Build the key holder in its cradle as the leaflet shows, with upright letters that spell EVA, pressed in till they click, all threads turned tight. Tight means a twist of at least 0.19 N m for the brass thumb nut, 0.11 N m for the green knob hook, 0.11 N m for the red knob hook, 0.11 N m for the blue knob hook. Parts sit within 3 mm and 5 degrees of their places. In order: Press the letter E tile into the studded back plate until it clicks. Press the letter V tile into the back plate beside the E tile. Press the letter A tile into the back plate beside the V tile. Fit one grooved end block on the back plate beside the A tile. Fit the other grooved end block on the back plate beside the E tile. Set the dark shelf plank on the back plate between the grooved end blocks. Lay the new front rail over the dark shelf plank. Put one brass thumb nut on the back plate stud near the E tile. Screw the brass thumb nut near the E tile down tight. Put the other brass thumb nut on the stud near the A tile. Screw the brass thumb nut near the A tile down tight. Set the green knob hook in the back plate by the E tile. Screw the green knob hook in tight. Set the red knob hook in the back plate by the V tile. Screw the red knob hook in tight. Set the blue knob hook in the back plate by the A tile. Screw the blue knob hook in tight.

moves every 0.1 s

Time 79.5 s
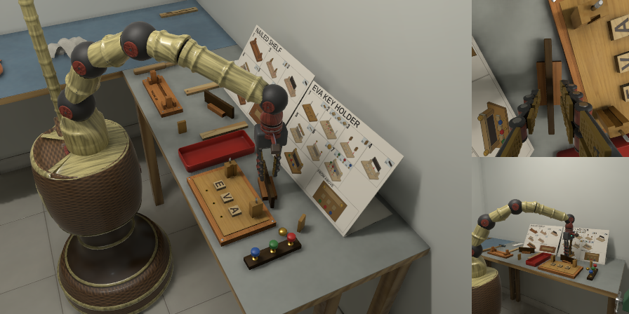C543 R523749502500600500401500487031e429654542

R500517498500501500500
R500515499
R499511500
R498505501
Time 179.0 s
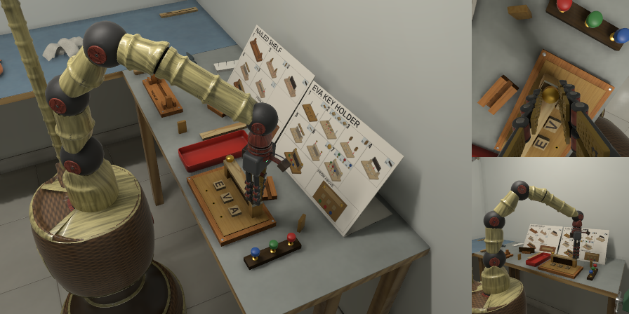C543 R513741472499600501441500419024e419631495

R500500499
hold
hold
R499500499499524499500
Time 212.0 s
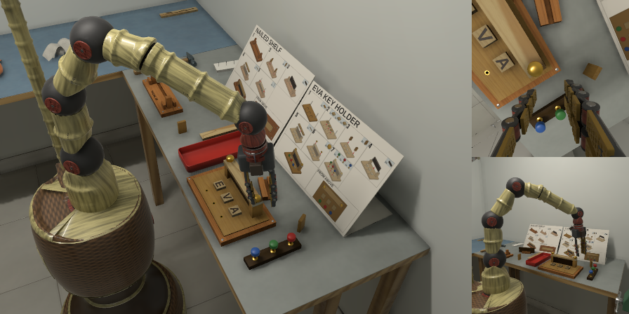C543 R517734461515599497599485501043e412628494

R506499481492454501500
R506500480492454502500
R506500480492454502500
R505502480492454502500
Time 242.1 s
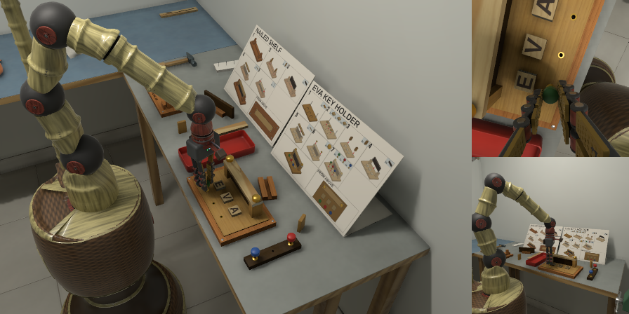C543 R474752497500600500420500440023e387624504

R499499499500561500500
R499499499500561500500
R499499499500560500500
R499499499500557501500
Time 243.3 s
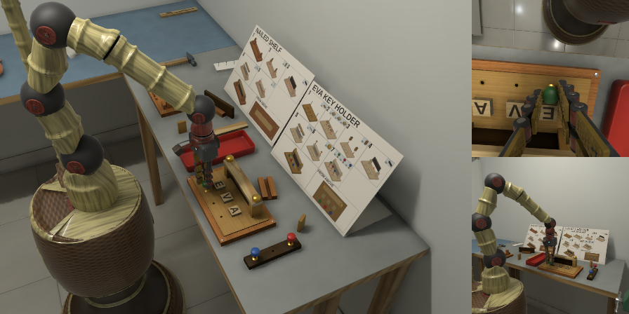C543 R474752497500600500457500590023e387624504

R498500499500558501500
R498499500500560501500
R498499500500561501500
R498500500500561501500
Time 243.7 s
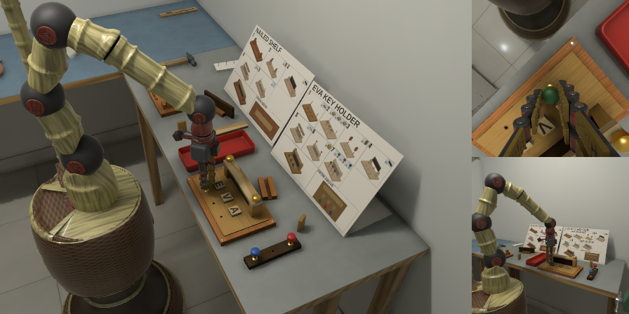C543 R474752497500600500540500592023e388624504

R498500500500560500500
R499500500500557500500
R499500500500544500500
R499499500500530500500
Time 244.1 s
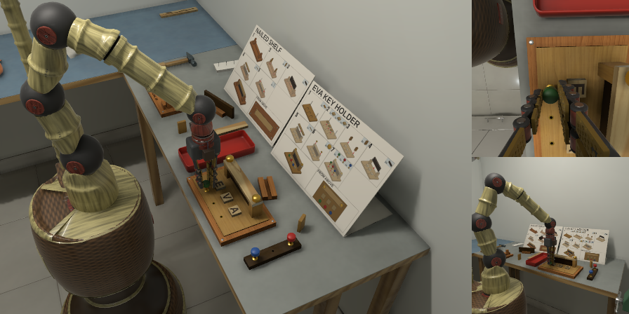C543 R474753497500600500593500537023e388624504

R499499500500522500500
R499500500500520500500
R499500500500520500500
R499500500500522500500
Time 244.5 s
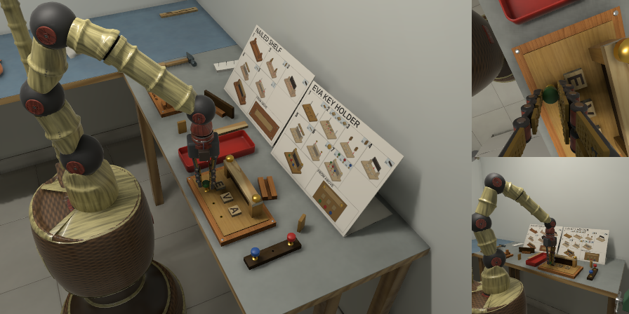C543 R474753497500600500600500506023e387624504

R499500500500536500500
R499500500500551500500
R499500500500558500500
R499500500500560500510
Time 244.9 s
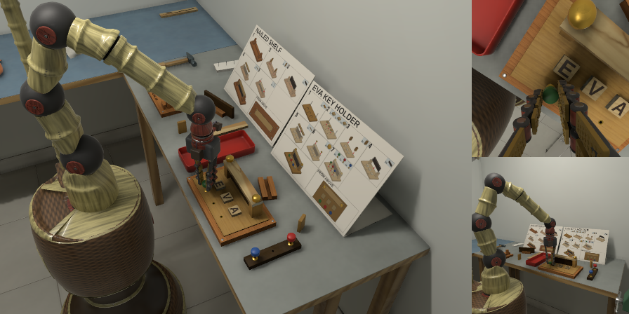C543 R474753497500600500583500444023e387624504

R499500500500560500500
R499499500500553500500
R499499499500512500500
R500499499500468500500
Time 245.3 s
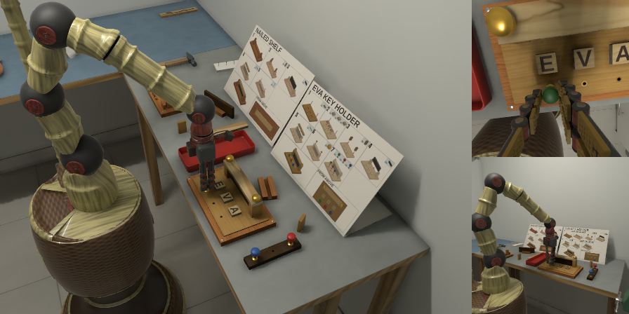C543 R474753497500600500537500407030e387624504

R500499500500444500500
R499498500500440500500
R499498500501440500500
R499498499501439500500
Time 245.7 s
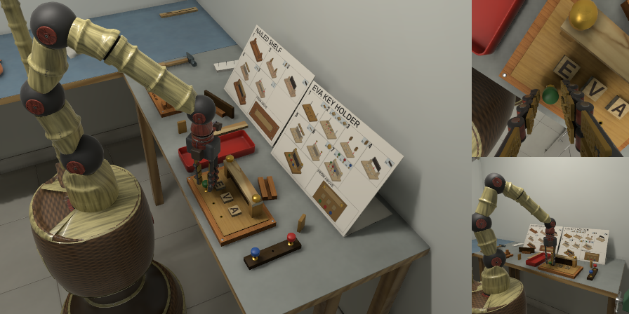C543 R474753497500600500593500464033e388624504

R499499499500439500500
R499499499500440500500
R499498500500440500500
R499498500500440500500
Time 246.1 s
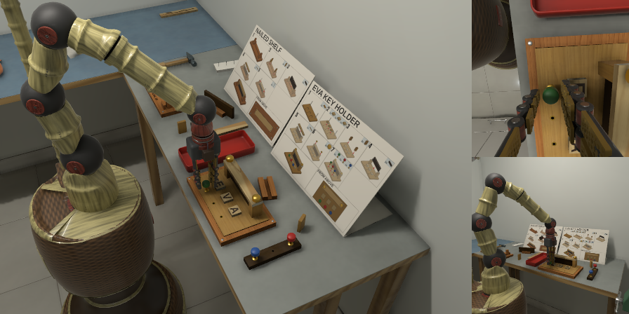C543 R474753497500600500587500549033e388624504

R499498500500439499500
R499499500501439500500
R499499499500440500500
R500499499500440500500
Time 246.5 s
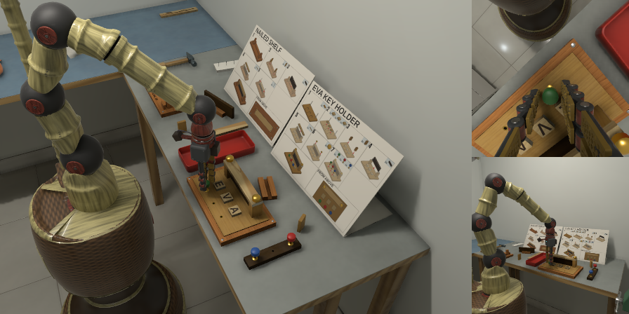C543 R474753497500600500518500598033e388624504

R499499500500440500500
R499499500500440500500
R499499500500440500500
R499498499500440500500
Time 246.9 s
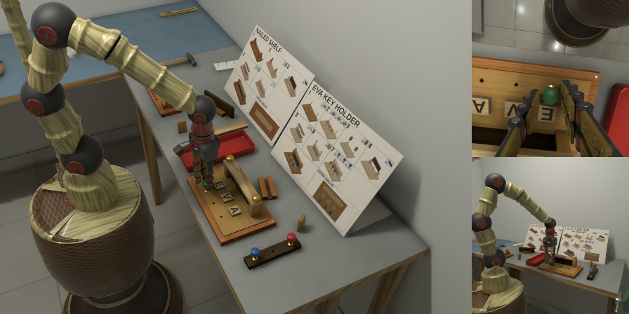C543 R474753497500600500436500577033e388624504

R499498499501439500500
R499498499501439500500
R499499500500440499500
R500499500500440499500
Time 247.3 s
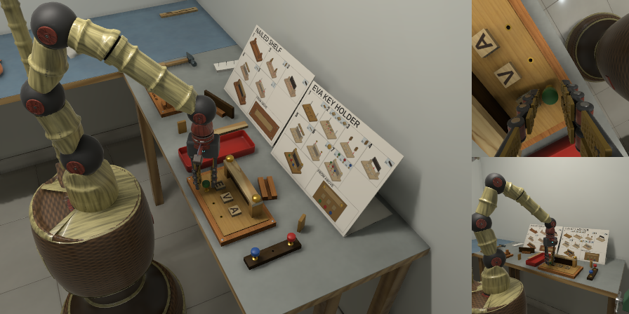C543 R474753497500600500400500500033e388624504

R499499500500440500500
R499499499500440500467
R499499500500440500500
R499498500500443500500
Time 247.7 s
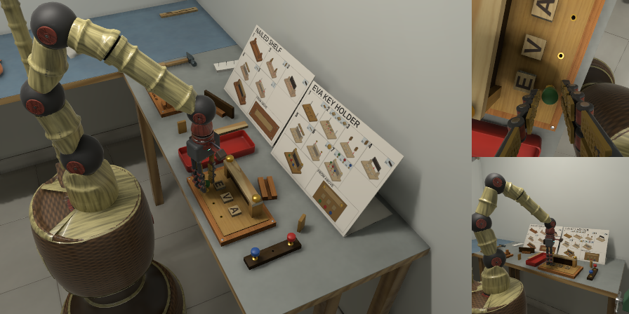C543 R474753497500600500428500431033e388624504

R499498500500464500500
R499498499501486500500
hold
R499499499
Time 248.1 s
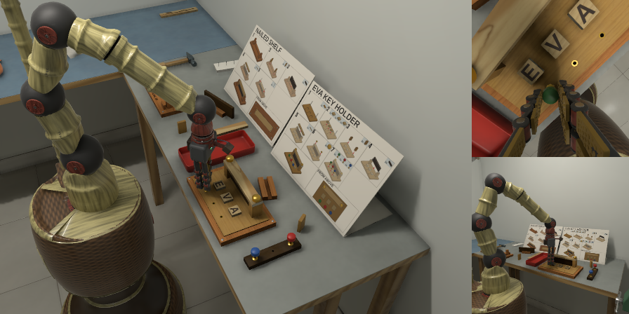C543 R474753497500600500464500407024e388624504

hold
hold
R499499499500524500500
R499499499499548500500
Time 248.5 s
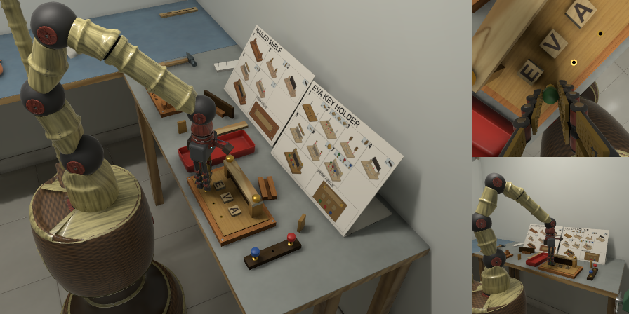C543 R474753497500600500453500412023e388624504

R499499499499559500500
R499499499500560500500
R499499499500561500500
R499499499499561500500
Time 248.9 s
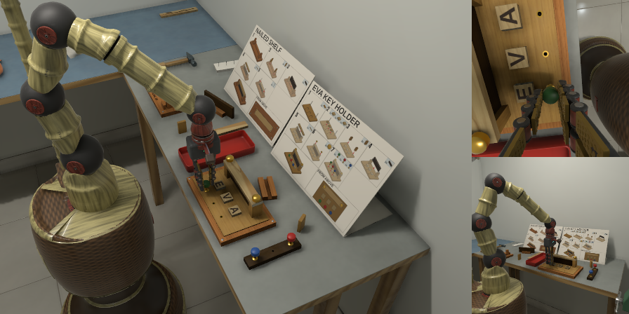C543 R474753497500600500402500479023e388624504

R499499499500560501500
R499499499500560501500
R498499499500561500500
R498499499500561500500
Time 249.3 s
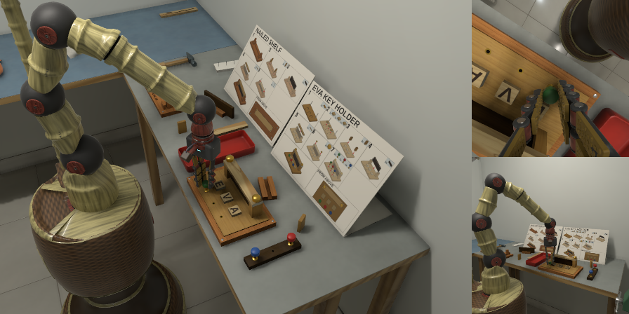C543 R474753497500600500421500562023e387624504

R498499499500560501500
R498499499500558501500
R498499500500544501500
R499499500500529500500
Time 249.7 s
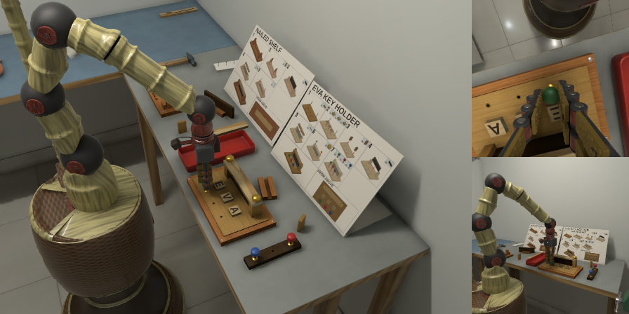C543 R474753497500600500488500599023e388624504

R499499500500522500500
R499499500500521500500
R499499500500520501500
R499499500500522500500
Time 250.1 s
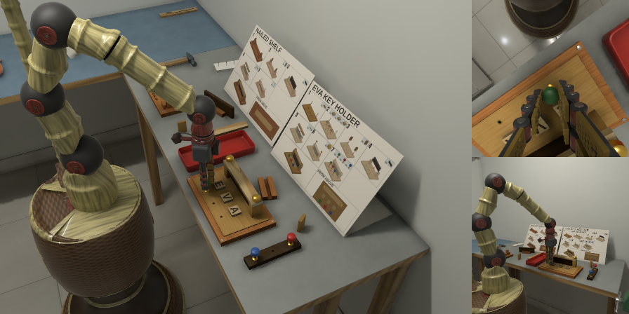C543 R474753497500600500519500598023e388624504

R499499500500536500500
R499499500500551500500
R499499500500559500500
R499499500500495500500
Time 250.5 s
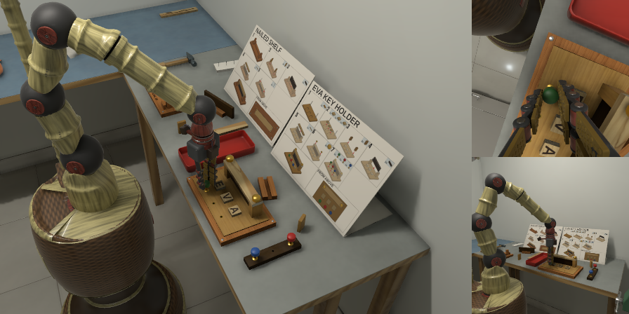C543 R474753497500600500575500567023e388624504

hold
hold
hold
hold
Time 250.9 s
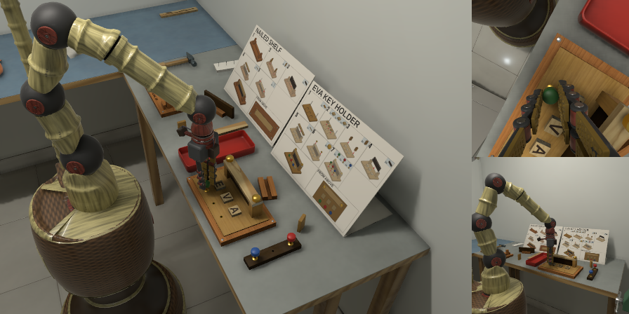C543 R474753497500600500555500583023e388624504

R500499500500507500500
R500500500500514499500
R501500500500518499500
R500500499500518500500
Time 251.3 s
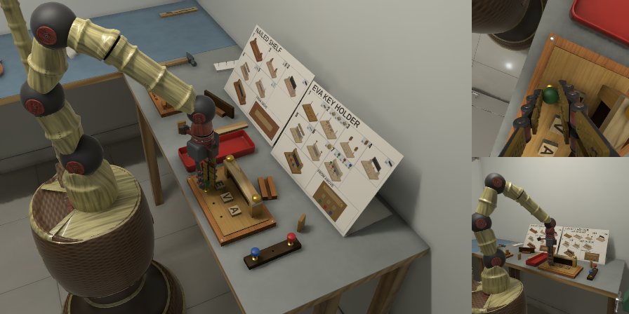C543 R474753497500600500568500574023e388624504

R500500499501518500500
R500500499500518499500
R500500499500512499500
hold
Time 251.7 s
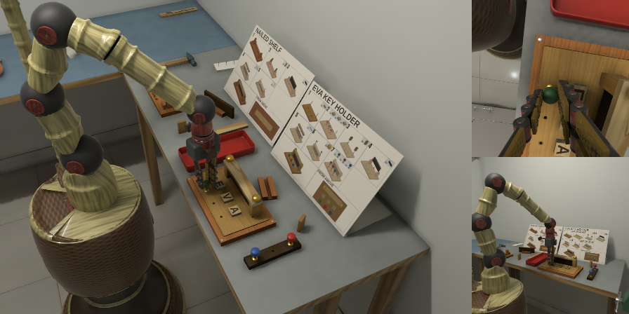C543 R474753497500600500582500558023e388624504

hold
R499499499500500500500
hold
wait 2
R499499499500500500515
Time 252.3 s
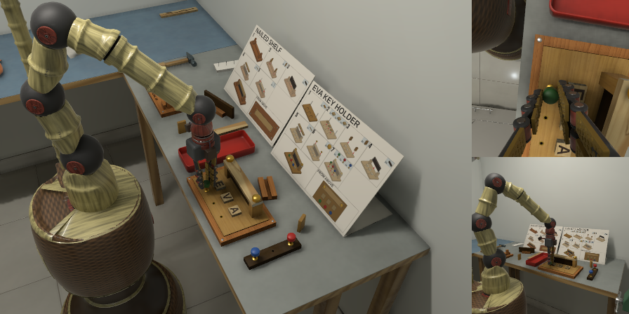C543 R474753497500600500582500557023e388624504

hold
hold
hold
hold
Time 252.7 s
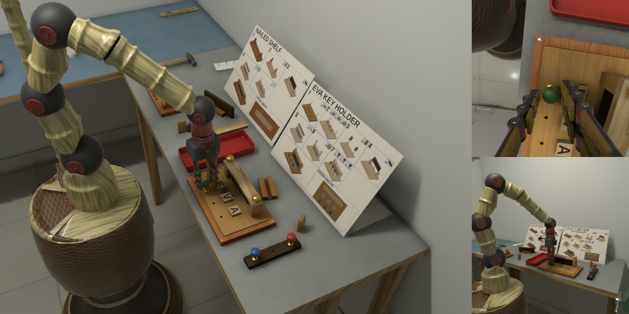C543 R474753497500600500582500557037e388624504

hold
hold
hold
R500488500500500499506
R500478497500498498500
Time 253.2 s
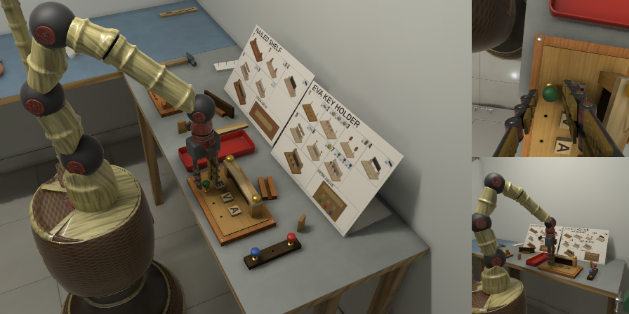C543 R475750497501600500582499558038e387623504

R498475484499489494500
R497480469498480491500
R497486458496473491500
R499490454494469493500
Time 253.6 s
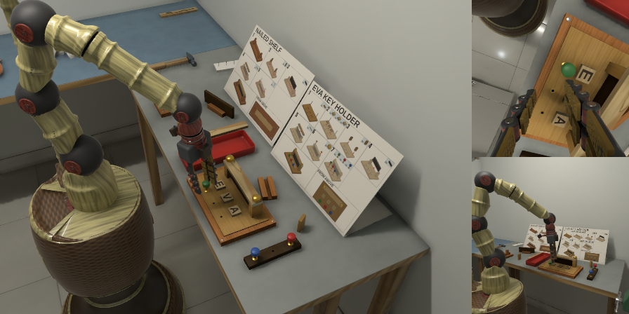C543 R474743486511599499565493576044e376623506

R505494453491466494500
R512496455490465494500
R521497458489466495500
R528497461488467496500
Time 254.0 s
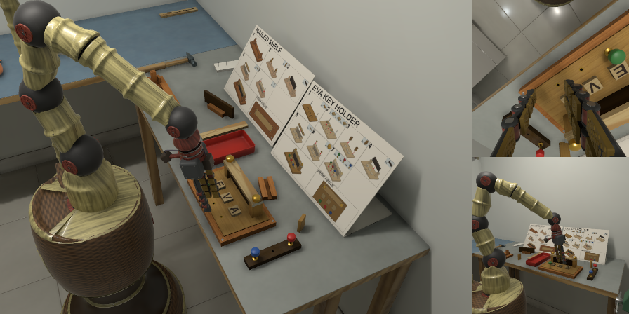C543 R480741465522597494515503599044e378623505

R535499466486468494500
R541500471484470491500
R545500476484472490500
R549499479485474492500
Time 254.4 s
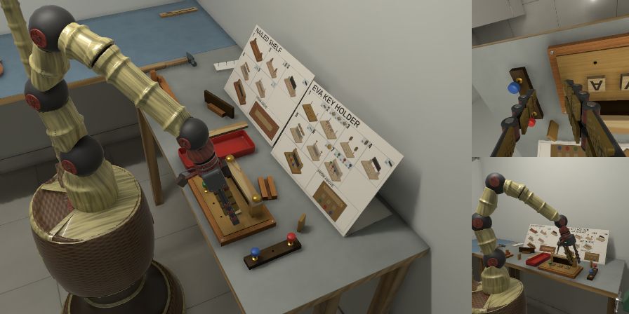C543 R494741454534593487478521595044e388624501

R553501483488475497500
R556502486491477503500
R555503489496479511500
R551504492500481517500
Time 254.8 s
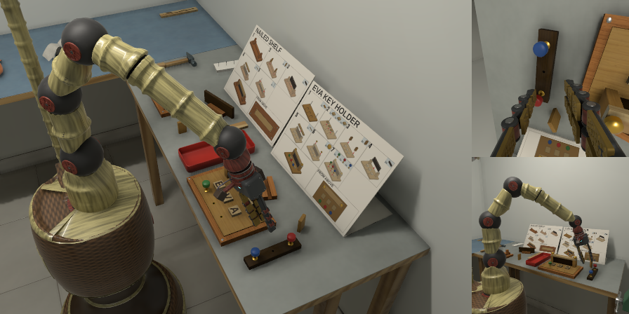C543 R520743447531595489443527577044e408628492

R547505494503484521500
R542506496505487522500
R531508498505492518500
R519509499503496512500
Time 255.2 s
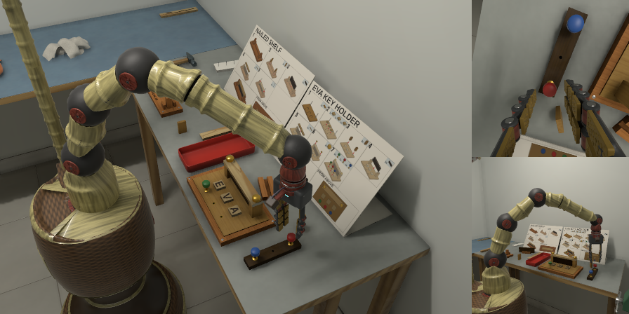C543 R536747445503600499426502568044e438641482

R507505501502499506500
hold
hold
hold
